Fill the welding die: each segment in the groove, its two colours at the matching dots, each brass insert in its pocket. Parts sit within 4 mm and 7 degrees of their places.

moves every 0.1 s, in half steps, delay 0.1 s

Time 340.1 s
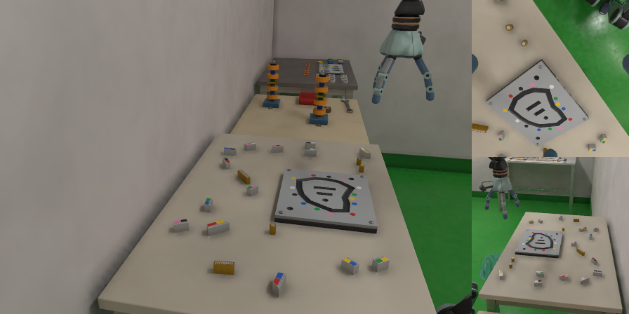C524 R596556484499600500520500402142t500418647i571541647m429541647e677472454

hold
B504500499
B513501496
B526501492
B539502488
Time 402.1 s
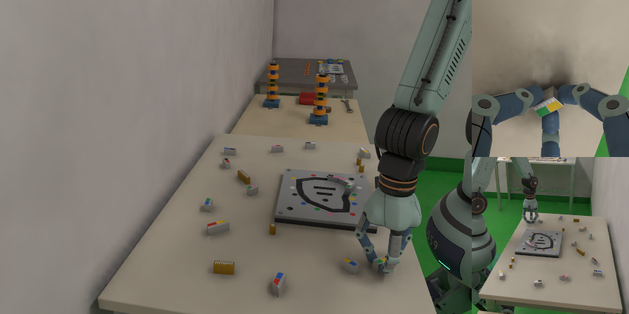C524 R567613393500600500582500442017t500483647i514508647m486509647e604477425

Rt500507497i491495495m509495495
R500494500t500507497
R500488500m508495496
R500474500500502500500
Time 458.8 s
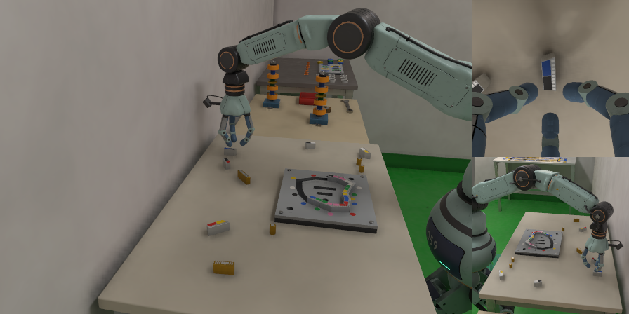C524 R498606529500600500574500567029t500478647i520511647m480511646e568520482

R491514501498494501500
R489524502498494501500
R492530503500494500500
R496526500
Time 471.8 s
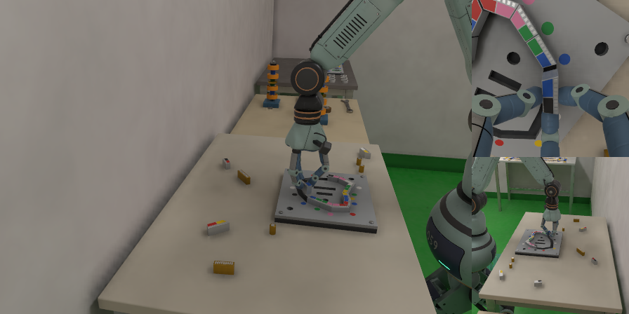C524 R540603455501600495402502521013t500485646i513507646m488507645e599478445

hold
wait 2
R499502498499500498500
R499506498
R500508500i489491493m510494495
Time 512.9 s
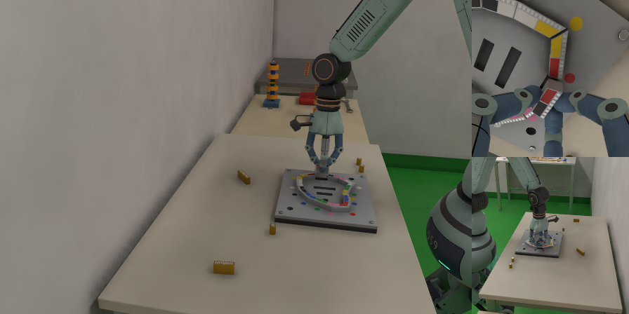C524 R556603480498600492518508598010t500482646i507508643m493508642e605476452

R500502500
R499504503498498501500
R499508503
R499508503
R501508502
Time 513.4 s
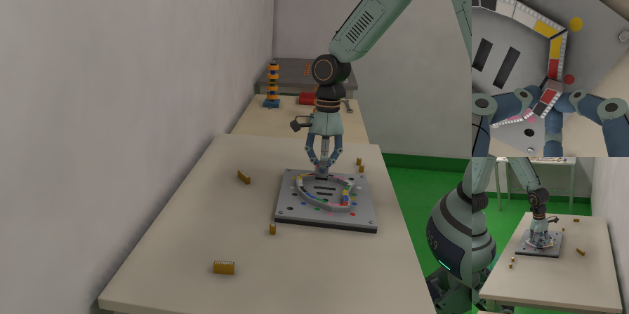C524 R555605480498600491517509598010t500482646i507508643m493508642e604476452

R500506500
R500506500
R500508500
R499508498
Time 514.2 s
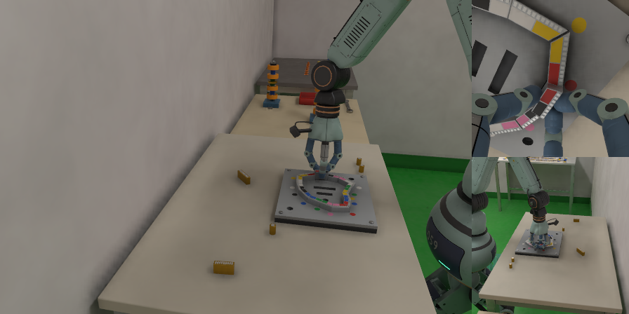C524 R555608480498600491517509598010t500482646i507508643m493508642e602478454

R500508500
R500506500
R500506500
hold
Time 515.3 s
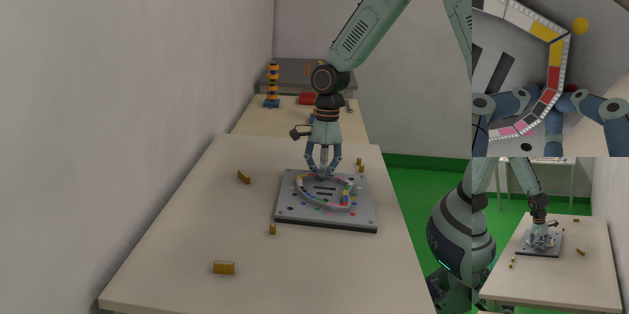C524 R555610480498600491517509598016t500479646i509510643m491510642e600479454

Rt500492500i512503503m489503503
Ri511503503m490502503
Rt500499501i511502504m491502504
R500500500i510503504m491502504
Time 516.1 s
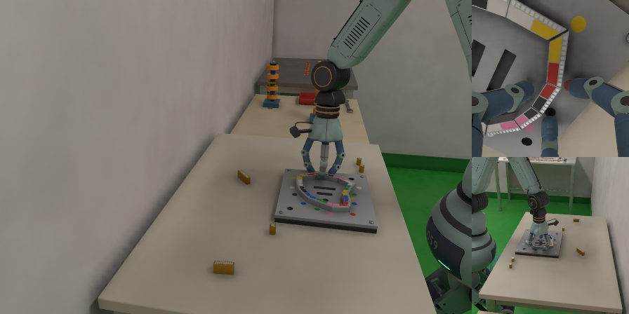C524 R556607480498600492517509598041t500474647i527514648m474514648e602478454

R542466523503506498500i492497499m508497499
R570480541506510499500t500504498i492497497m508497497
R592496554506512499500t500501499i497499499m503499499
R604508558508512497500
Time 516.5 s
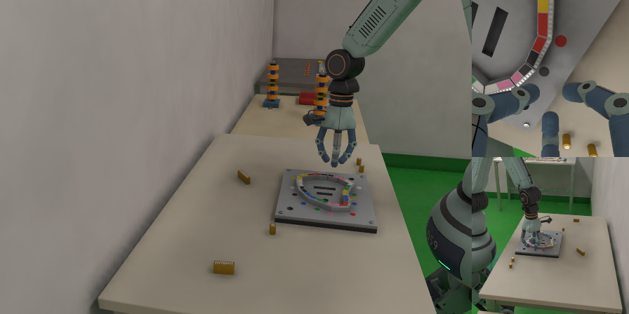C524 R570602488498600495523505597024t500481646i518510646m483510646e612473451

R601518557508512497500t500499501
R577518544507510496500
R554516530
R529510517503504498500
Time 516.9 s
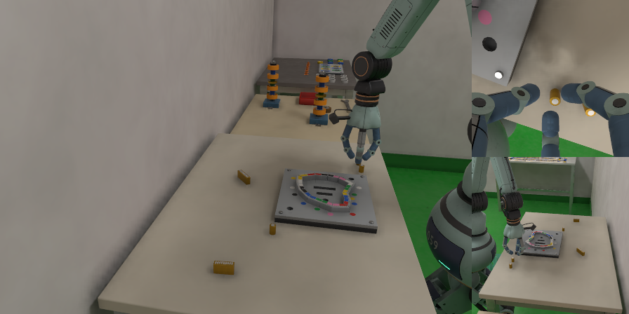C524 R586605498499600499530501595025t500480647i518510646m483510646e614473453

R511504507
hold
hold
R500508500
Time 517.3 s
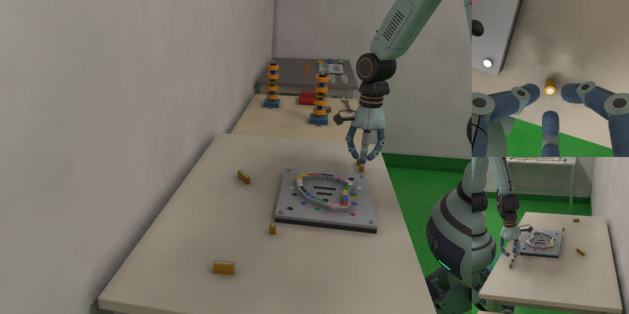C524 R588606499500600500531500595025t500480647i518510646m483510646e614473454

R503516501
R503524501
R503528501500498500500
R501526502
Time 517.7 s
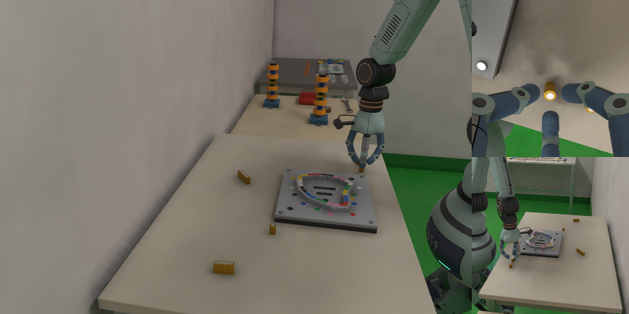C524 R589610499500600500531500595025t500480647i518510646m483510646e612474457

R501518502t500505500i496497500m504498500
R500508500i492495500
Rt500505500i496498500m504498500
Rt500505500i496498500m504497500
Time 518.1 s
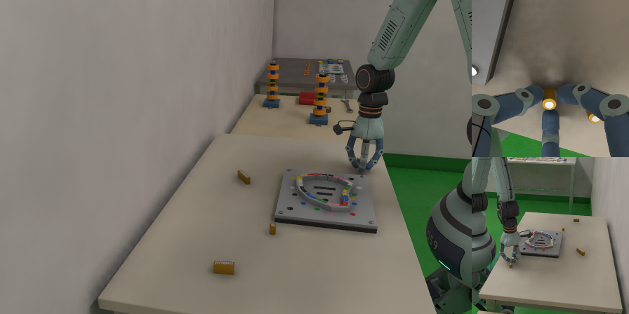C524 R589613500500600500530500595016t500484647i514508647m486509646e610475459

Ri497498500m504497500
Rt500503499i497498499m502498499
Rt500505497i492495496m506496496
Rt500509495i488493493m511494493
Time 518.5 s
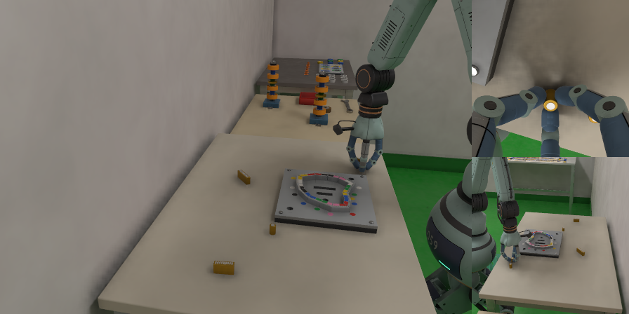C524 R589613500500600500530500595011t500487647i512507647m488506646e610475459

Rt500509495i488493492m511494493
R500496500
R500488500i488493493
R499474498t500509495i488493493m511494494
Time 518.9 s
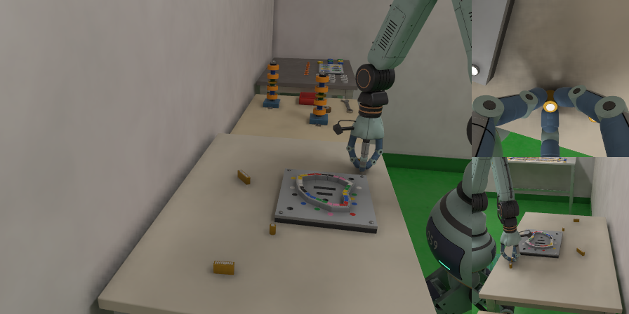C524 R589612500500600500530500595009t500488646i511506646m489506645e610475459

R497460495502498499500
R487456482500492500500i487492492m512494493
R473456465500486500500t500510495
R456468440499476498500
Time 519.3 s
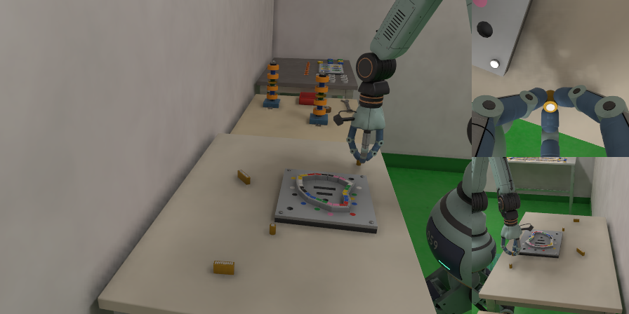C524 R586603496500600501525500597009t500488646i511506646m489506645e616472450

R439482420499466498500i486492492m513493493
R430494409498460501500t500511494i485491491m514493492
R426500403498458501500i484491490m514492491
R425502398498456501500
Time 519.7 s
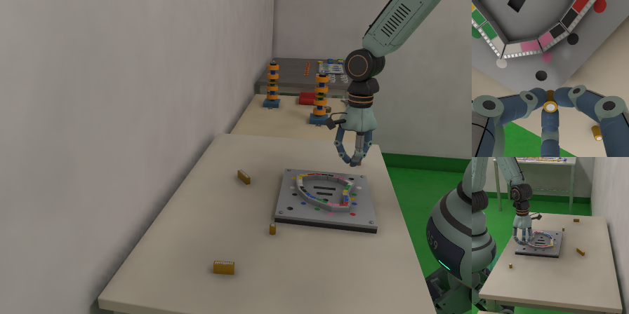C524 R572600477501600501497499600008t500488646i511506646m489506645e618471444

R424504396498456501500
R428506406498460501500
R437510417497464499500
R455512438496474500500
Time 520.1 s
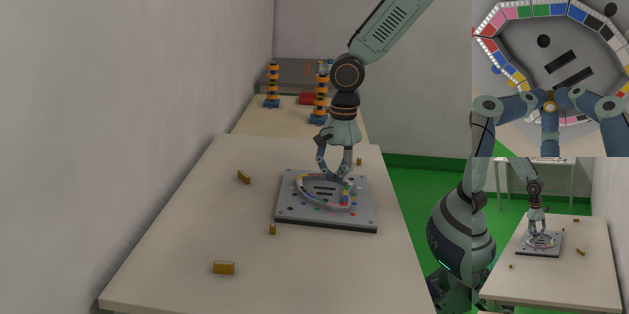C524 R558601458501600501471499596008t500488646i511506646m489506645e614472442

R470514460497482502500
R483510480
R493508493498496501500
R499504498
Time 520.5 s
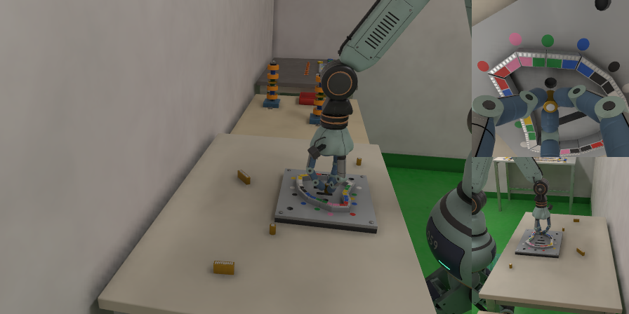C524 R552604450500600500460500592008t500488646i511506646m489506645e608474442

hold
hold
R500502500
R499504498499502503500
R498506497
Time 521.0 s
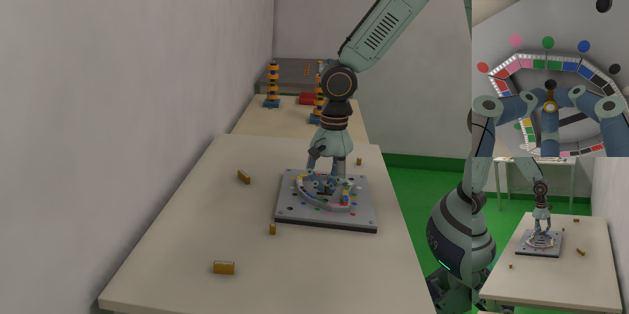C524 R552604450500600500460500592008t500488646i511506646m489506645e608474442

R498508497498500501500
R499508498498500501500
R500508500
R500508500
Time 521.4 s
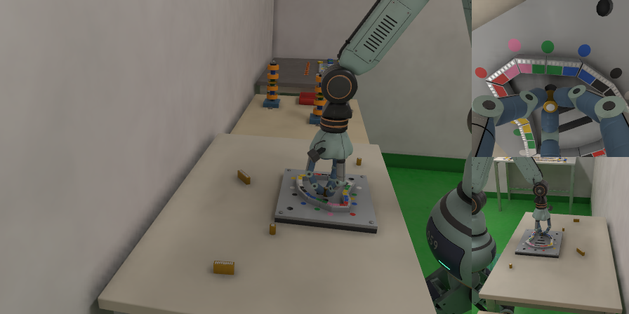C524 R552605450499600499461501592008t500488646i511506646m489506645e607474442

R499508498
R499508498
R500508500
R501510502i484490490m514493492
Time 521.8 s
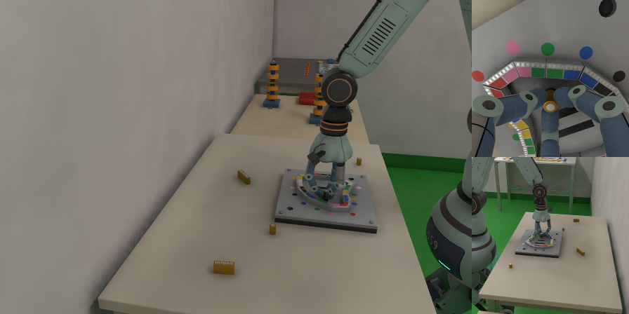C524 R552608449499600499461500592008t500488646i511506646m489506645e605475442

R500510500
R500510500
R500510500
R500512500
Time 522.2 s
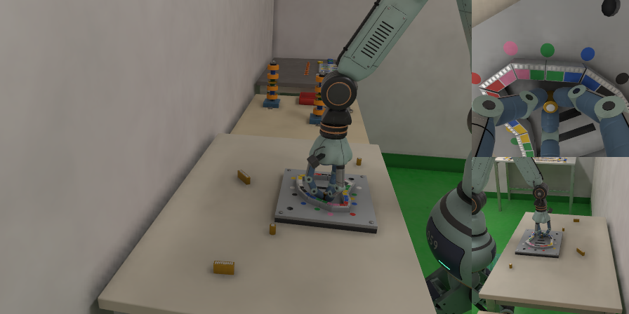C524 R552609450498600499461500592008t500488645i511506646m489506645e604476442

R500514500
R500514500
R500500500
Rt500511494i484491490m514492491
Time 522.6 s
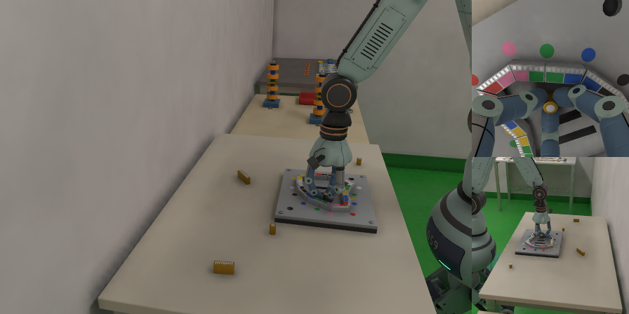C524 R552610450498600499461500592008t500488645i511506645m489506645e603476442

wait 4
Rt500508496i489494493m510495494
Rt500502499i497498499m503498499
Rt500499500i501501500m499501500
Rt500497500i503502500m497502500
Rt500497500
hold
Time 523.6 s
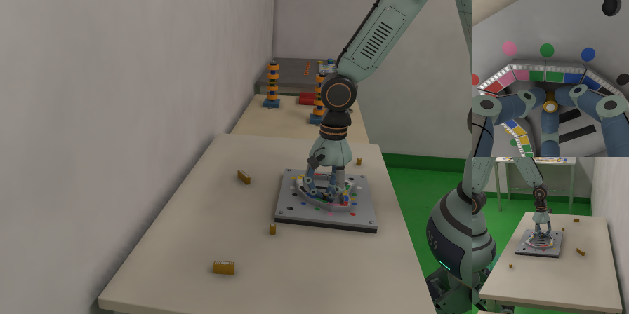C524 R552609450499600499461500592012t500486646i513507646m488507645e604476442

Rt500498500i502501500
Rt500498501i502501501m498501501
R500496500t500498501i502501501
R500486500
R500478500t500499500i501501500m499501501
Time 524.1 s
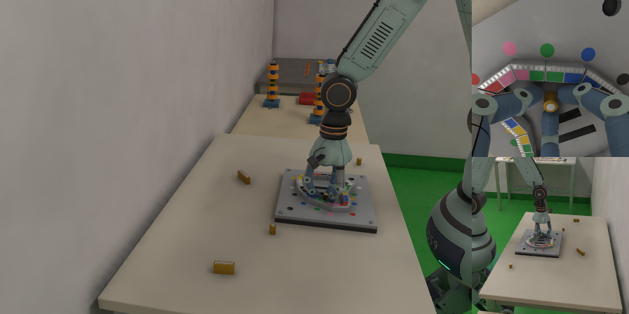C524 R552608450499600499461501592019t500482646i516509646m485508646e605475442

R500476500t500499500m499501501
R500480500502500499500t500504500i496498500m503498501
R498490501501500497500t500503499i496498499m503498499
R498498501501500497500t500507497i491495496m509495495
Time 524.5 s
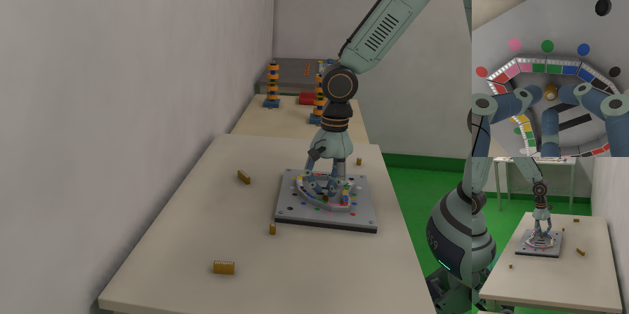C524 R552604450499600499461500592018t500483646i515508646m485508647e608474442

Rt500502500i498499499m503498499
Rt500505498i494496497m507496497
Rt500499501i500500501m499501501
Rt500503498i495497498m504498498
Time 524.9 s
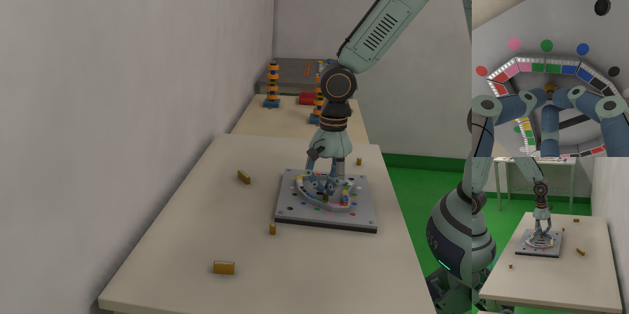C524 R552604450500600500461500592005t500488645i509505644m492505644e607474442

Rt500501502i501501503m499501503
Rt500501502i500500503
Rt500501502i500500502m500500502
Rt500504501i497498501m503498501
Rt500505500i496497500m504498500
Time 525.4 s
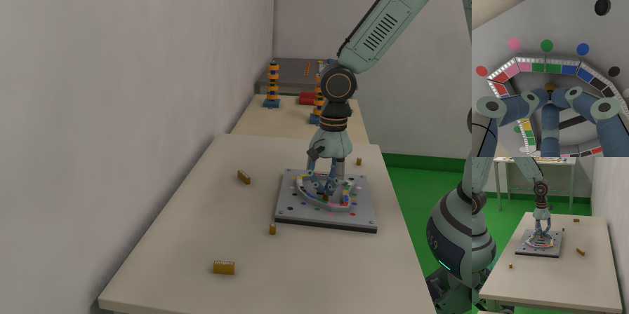C524 R552604450500600500461500592005t500489646i509505647m491505646e607474442

Rt500505500i496498500m504498500
Rt500504498i494497497m505497497
R500504500t500505497i493496496m506496496
R500510500t500505497
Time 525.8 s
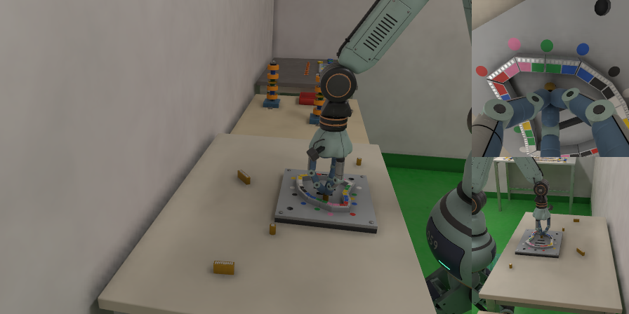C524 R552604450500600500461500592000t500493647i506504647m493504647e607474442

R500514500t500505498m506497497
R502520499
R502526499m506497498
R502530499
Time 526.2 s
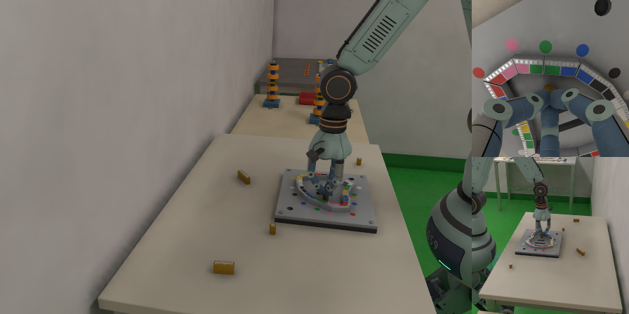C524 R552606450499600500461500592000t500492647i505503646m494503646e606475442

R502530499t500510495i489494494m512494494
R502532499t500515492i483491490m517491490
R502534499i483491489m518491489
Rt500515492
Rm517491490
hold
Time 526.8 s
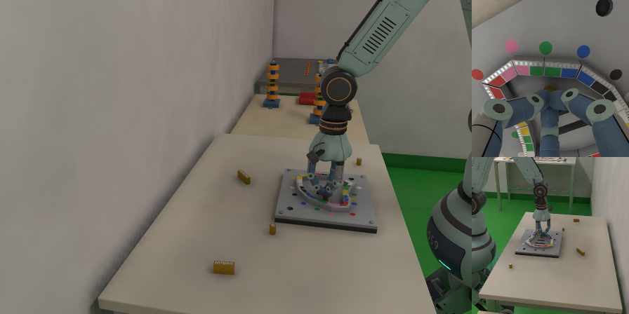C524 R552606450499600500461500592000t500493647i505503645m495502645e605475442

R502532499
R502518499501500497500
R502496499
R499486498499498498500
R495488496500494500500
R482488485500480500500
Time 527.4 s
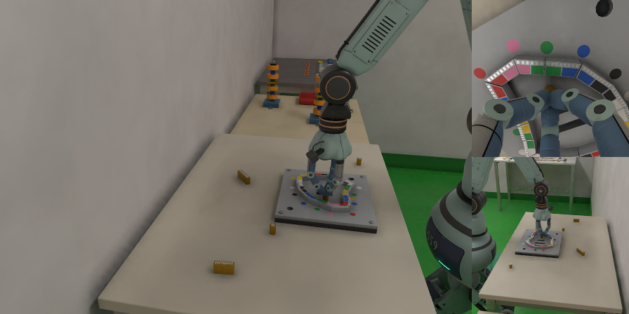C524 R552605450500600500460500592000t500493647i505503646m494503646e607475442

R466488472500460500500
R447486455500440500500t500511494i486492491m514492491
R430486444499424498500t500500497i497498496m503499496
R422492438499414498500t500490499i509505499m491505499
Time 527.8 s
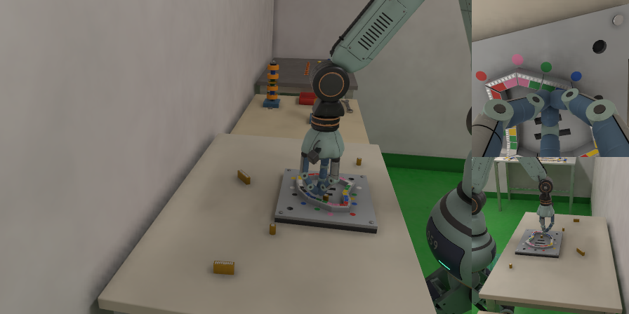C524 R545602444500600500436500577000t500493647i506503646m494503646e604476440

R419500433498408501500t500487500i512507501m488507501
R421510433498410501500m489507502
R427518439497418499500i507504501
R443520453497436499500
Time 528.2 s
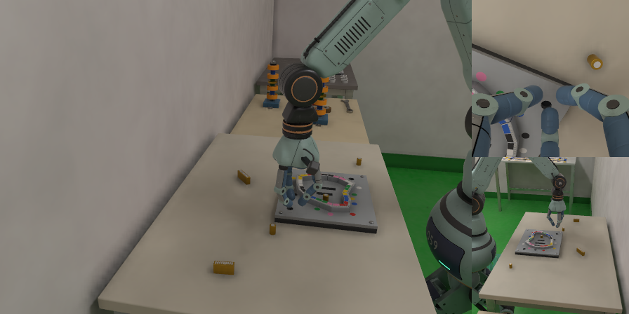C524 R528602430501600500402501522020t500481647i515508646m485508646e593482436

R462516469498458501500i501501500
R481508484499476503500
R491504494
R499502498500498500500
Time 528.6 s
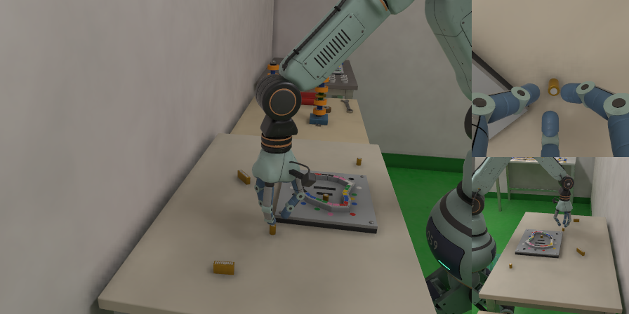C524 R519605422501600500401501486025t500479647i518510647m482510647e585487433

R500500500
hold
R500500500
hold
R500504500498500501500
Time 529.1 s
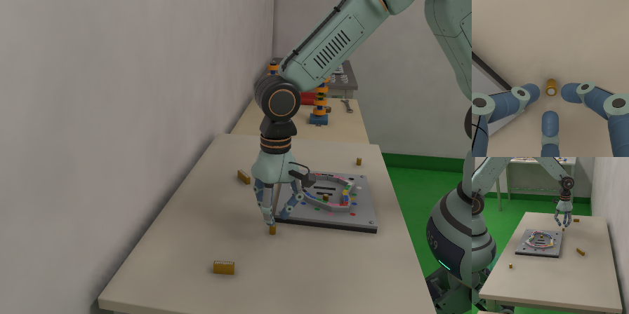C524 R519606422501600500401501486025t500479647i518510647m482510647e585487433

R498512501
R497520502499500503500
R497528502
R498528501
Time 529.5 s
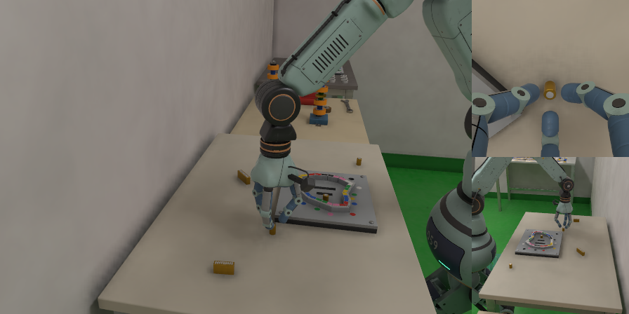C524 R518609422500600500401500485025t500479647i518510647m482510647e583489433

R500522500
R500514500
hold
hold
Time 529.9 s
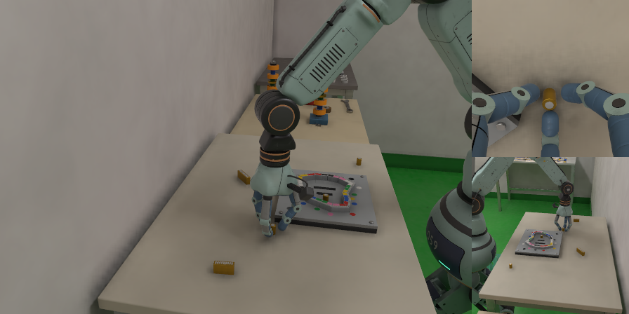C524 R518613422500600500401500485025t500479647i518510647m482510647e581490433

Rt500506500i495497500m505497500
hold
Rt500506500m505497500
Rt500505500i495497500m505497500
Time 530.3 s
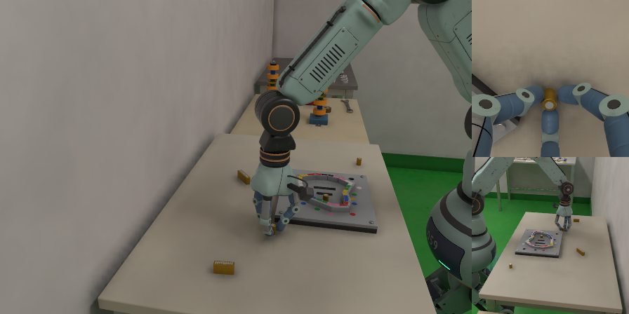C524 R518613422500600500401500485015t500485647i514508647m486508647e581490433

Rt500503499i496498499m504498498
Rt500508496i490494495m510494494
Rt500511494i485492491m515492491
Rt500512494i485491490m515492491
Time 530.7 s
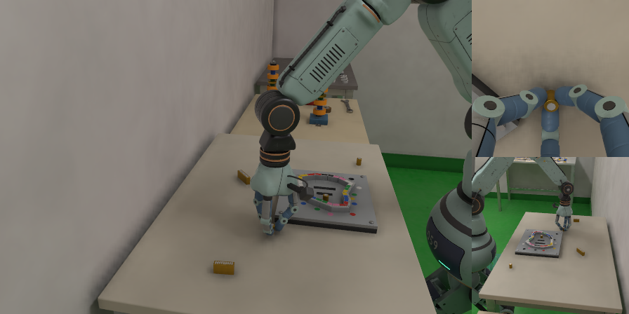C524 R518613422500600500401500485009t500488646i512506646m489506646e581490433

R500498500i485492491
R500494500
R500486500
R501472502
